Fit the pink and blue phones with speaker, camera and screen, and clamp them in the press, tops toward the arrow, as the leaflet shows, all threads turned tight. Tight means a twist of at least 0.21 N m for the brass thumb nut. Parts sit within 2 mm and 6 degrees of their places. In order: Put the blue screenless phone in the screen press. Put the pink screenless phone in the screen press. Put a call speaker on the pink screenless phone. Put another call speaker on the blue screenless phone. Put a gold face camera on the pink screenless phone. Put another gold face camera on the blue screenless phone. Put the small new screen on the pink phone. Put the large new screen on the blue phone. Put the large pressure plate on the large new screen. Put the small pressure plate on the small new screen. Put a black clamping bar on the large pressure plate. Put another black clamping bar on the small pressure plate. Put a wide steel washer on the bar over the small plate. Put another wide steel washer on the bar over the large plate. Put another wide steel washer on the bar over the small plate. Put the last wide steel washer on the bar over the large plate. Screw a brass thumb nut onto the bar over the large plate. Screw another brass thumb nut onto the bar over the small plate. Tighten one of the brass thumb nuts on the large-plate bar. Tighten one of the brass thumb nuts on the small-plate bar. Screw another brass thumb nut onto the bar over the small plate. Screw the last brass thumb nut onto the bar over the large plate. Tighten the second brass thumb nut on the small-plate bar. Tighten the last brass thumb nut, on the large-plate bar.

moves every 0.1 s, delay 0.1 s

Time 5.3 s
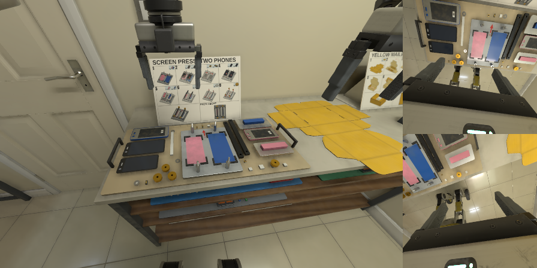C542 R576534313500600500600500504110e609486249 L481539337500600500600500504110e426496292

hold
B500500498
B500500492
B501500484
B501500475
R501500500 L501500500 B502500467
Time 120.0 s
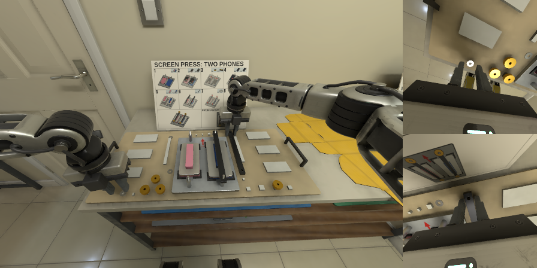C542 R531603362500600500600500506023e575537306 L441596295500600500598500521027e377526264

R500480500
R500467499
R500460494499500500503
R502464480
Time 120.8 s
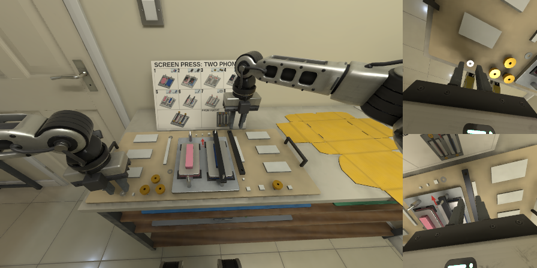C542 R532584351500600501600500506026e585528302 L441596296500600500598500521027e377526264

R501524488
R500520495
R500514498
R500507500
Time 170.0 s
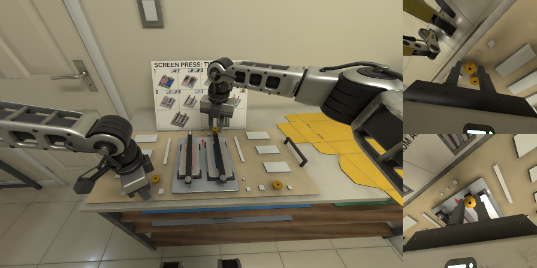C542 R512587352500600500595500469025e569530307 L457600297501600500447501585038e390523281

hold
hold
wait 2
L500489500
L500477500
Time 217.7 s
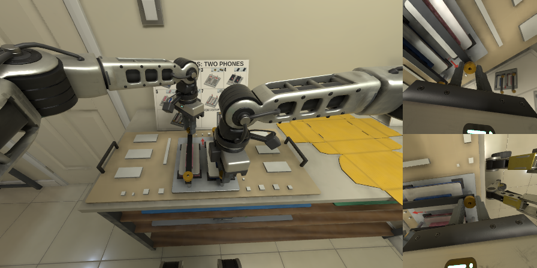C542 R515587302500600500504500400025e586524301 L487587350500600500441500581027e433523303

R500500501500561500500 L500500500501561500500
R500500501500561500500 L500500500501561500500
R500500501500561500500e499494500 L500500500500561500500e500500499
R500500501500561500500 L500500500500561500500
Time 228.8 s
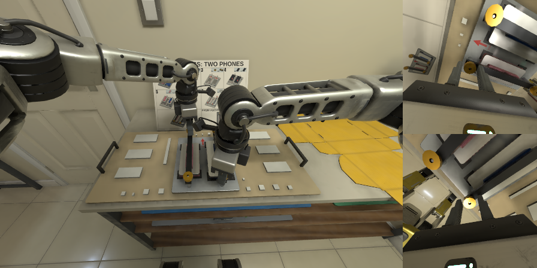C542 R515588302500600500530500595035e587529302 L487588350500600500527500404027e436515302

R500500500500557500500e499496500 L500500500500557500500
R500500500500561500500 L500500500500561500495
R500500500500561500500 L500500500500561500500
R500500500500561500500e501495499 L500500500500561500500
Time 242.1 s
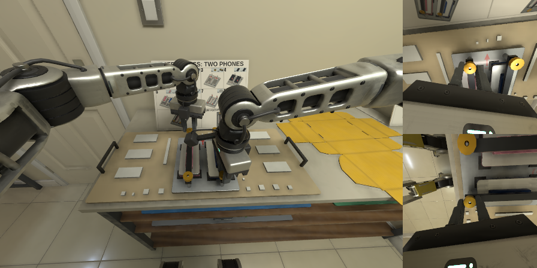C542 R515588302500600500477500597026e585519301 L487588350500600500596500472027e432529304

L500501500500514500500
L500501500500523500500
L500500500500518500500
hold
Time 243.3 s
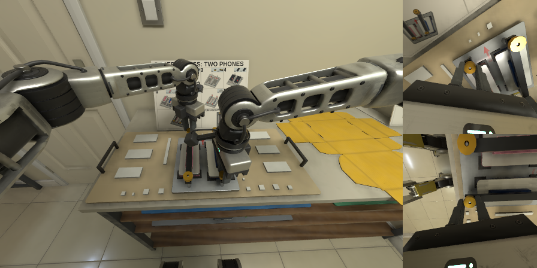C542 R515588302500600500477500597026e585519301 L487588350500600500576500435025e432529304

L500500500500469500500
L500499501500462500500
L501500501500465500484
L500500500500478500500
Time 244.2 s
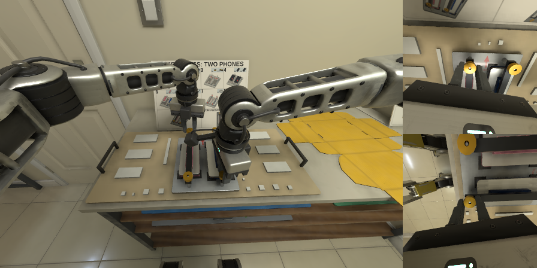C542 R515588302500600500477500597026e585519301 L487588350500600500599500485026e432528304

L500500500500520500500
L500500500500516500500
L500500500500507500500
hold
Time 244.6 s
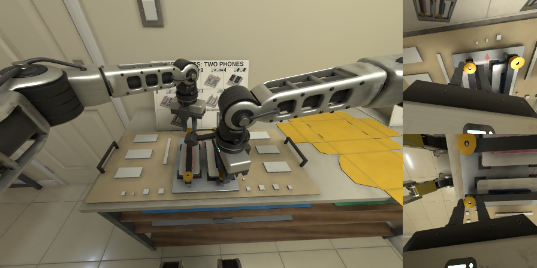C542 R515588302500600500477500597026e585519301 L487588350500600500595500468027e432528304

hold
L500500500500478500510
L500500500500458500508
L500500500500467500500
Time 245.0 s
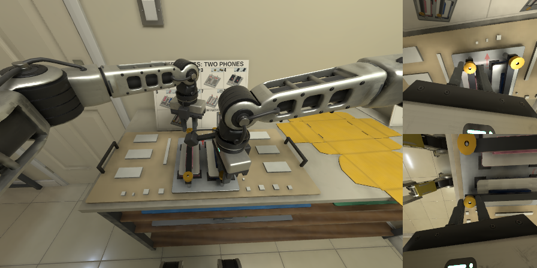C542 R515588302500600500477500597026e585519301 L487588350500600500598500478037e432528304

L500501500500487499484
hold
hold
hold
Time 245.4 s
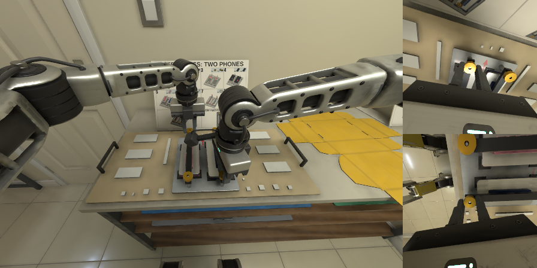C542 R515588302500600500477500597026e585519301 L487588350500600500600500508025e432528304

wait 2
L500501500500512500500
L500501500500522500500
L500501500500518500500
L500500500500508500504
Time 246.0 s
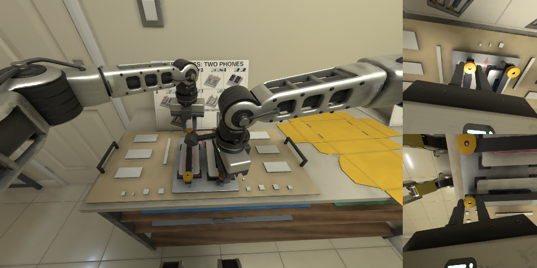C542 R515588302500600500477500597026e585519301 L487588350500600500600500491026e432528304

hold
hold
hold
hold
R500500501500500500510 L500500500500501500510
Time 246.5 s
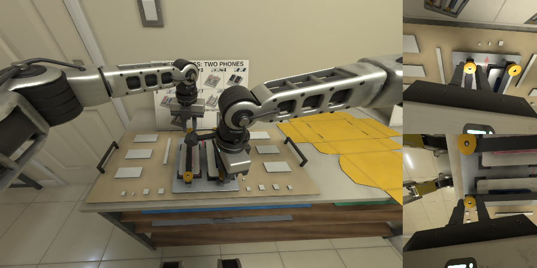C542 R515588302500600500477500597026e585519301 L487588350500600500599500488026e432528304

R500500501500500500509 L500500500500501500509
R500500500
R500500499
hold
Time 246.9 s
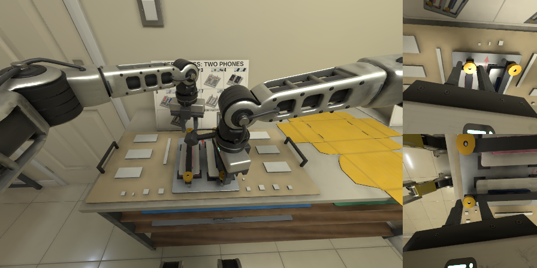C542 R515588302500600500477500597035e585519301 L487588350500600500599500487035e432528304

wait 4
R500501500
hold
hold
hold
R503490500 L500493500
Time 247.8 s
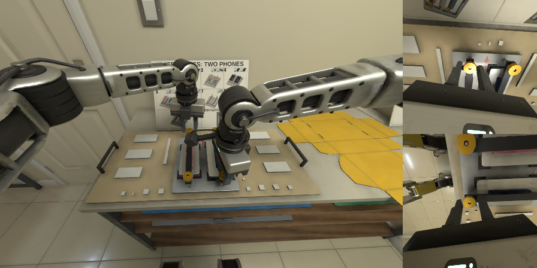C542 R515588302500600500477500597035e585519301 L487588350500600500599500487035e432528304

R509482502500500500525 L499486500
R525481508500499500500 L497483498
R542484514500498500500 L493485495500500500525
R553486518500497500500 L487487492
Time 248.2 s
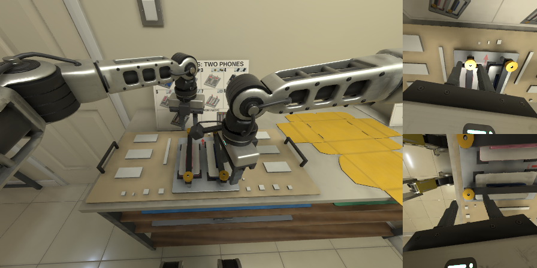C542 R520583304500600500477500597060e591517297 L487583350500600500599500487035e431526303

R556488518500497500500 L480489487e476489493
R556488519500497499500 L468491480
R556488519500497499500 L458492473
R552489518500497499500 L452492469
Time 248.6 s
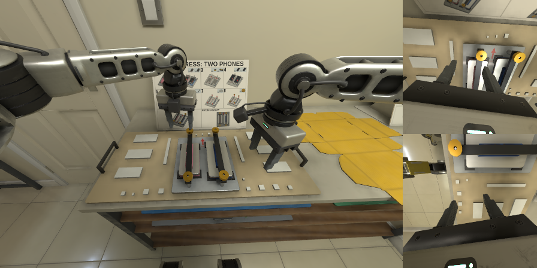C542 R542577312499600500473500596060e609519283 L478578344501600501599500487060e420522300

R548490516500497499500 L450492468
R541492513 L449492467499500501500
R532493511501498500500 L450492467
R523495508e505499490 L453492470
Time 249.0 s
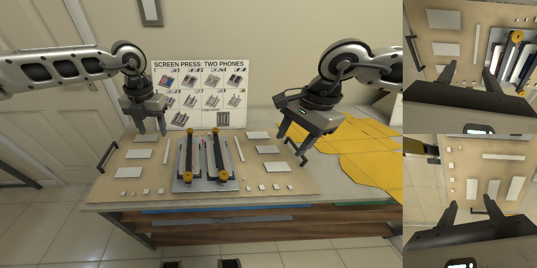C542 R563572318500600500469500595060e618523272 L457575331500600501599500487060e398521288

R515497506500499499500 L457493473
R508499503 L464495477
L471496481
R500500500 L480497486
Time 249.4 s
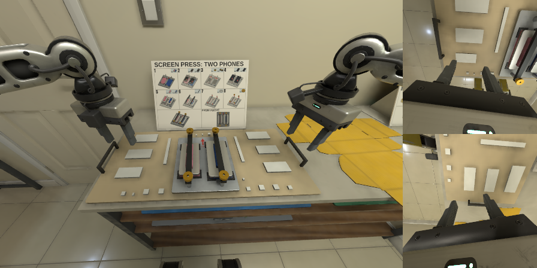C542 R570571321500600500467500594060e620523269 L439572319500600501599500487060e384522273

L486498491
L493499496
hold
hold
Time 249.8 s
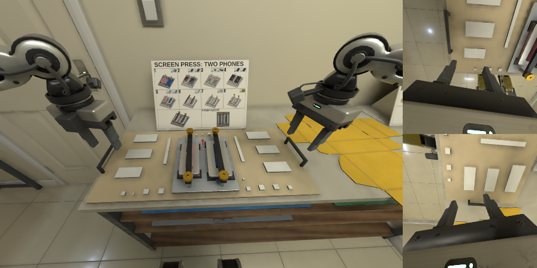C542 R570571321500600500467500594060e620523269 L433571314500600500599500487060e379524266

hold
hold
hold
hold
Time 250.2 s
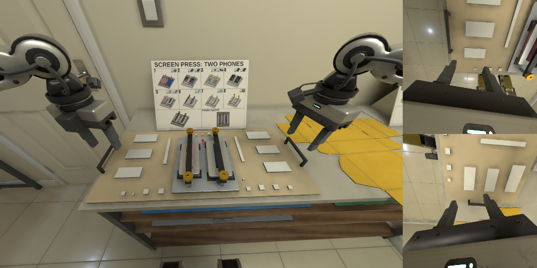C542 R570571321500600500467500594060e620523269 L433571314500600500599500487060e379524267

hold
hold
hold
hold
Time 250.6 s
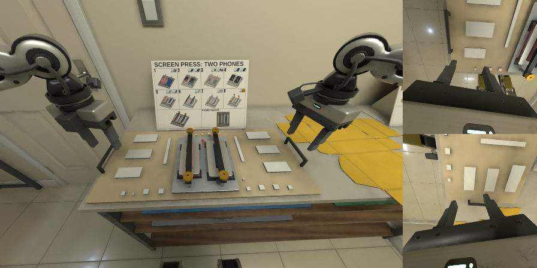C542 R570571321500600500467500594060e620523269 L433571314500600500599500487060e379524267

done
